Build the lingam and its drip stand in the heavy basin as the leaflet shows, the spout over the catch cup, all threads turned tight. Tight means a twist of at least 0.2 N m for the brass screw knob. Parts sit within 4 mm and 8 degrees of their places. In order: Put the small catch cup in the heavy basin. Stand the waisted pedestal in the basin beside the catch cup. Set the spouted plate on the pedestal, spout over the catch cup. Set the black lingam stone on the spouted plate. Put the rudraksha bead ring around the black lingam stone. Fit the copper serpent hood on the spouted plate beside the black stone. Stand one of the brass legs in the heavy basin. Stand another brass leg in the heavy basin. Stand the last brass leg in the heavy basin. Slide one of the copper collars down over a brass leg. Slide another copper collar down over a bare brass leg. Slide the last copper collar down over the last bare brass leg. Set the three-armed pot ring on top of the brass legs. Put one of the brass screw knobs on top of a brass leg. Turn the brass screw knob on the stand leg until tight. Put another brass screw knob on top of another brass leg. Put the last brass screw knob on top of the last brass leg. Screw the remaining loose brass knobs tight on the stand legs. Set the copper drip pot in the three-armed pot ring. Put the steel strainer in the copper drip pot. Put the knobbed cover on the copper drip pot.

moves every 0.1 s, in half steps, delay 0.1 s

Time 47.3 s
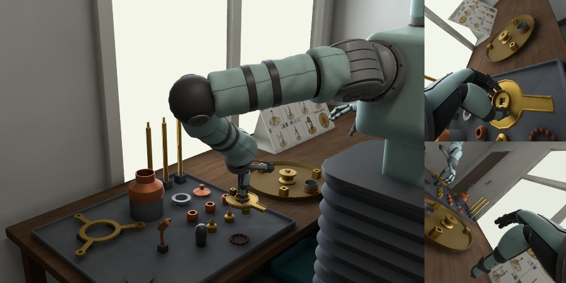C521 R612636643438578488423437485081t513490603i520589604m505590605e679617587 L522648540500600500492500400031t512484605i521441605m505440605e492560461

L553498589
L553498589
L552496588
L552496588
L552496588
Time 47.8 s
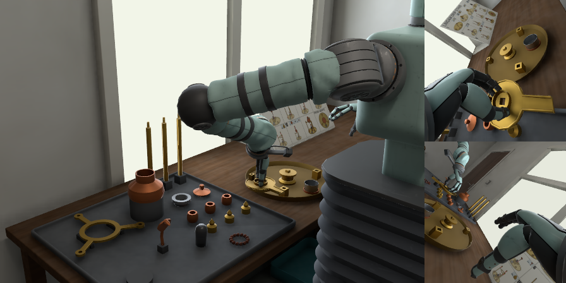C521 R612636643438578488423437485081t513490603i520589604m505590605e679617586 L537649565500600499492499400031t512484605i521441605m505440605e494571486

L554498587
L552498588t504474493m500513496e543516592
L550498589503498501500e548510588
L549498587
L546504578
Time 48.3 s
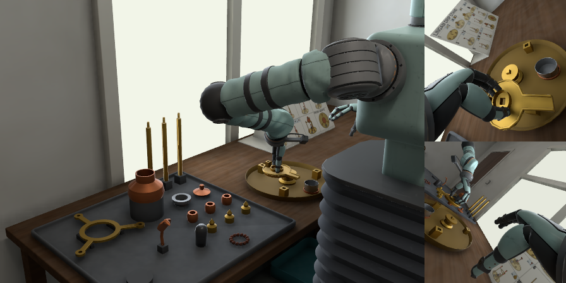C521 R612636644438578488423437486081t513490603i520589604m505590605e679617586 L551650590500600500493500400031t513484605i521441605m505440605e505577511

L540510565
L533514550
L525514539
L515512526
L508508516
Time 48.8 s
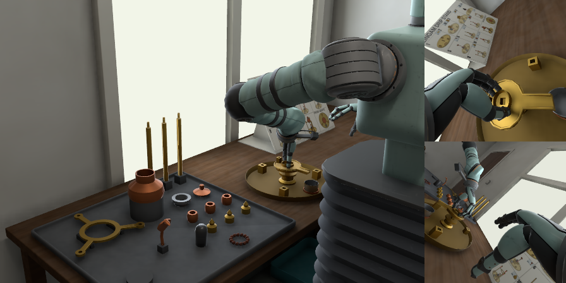C521 R612636644438578488424437486081t513490603i520589604m505590605e679617586 L561654606500600500493500400031t513484605i521441605m505440605e519581526

L504502507t501474492
L500498500500500500500
hold
hold
hold
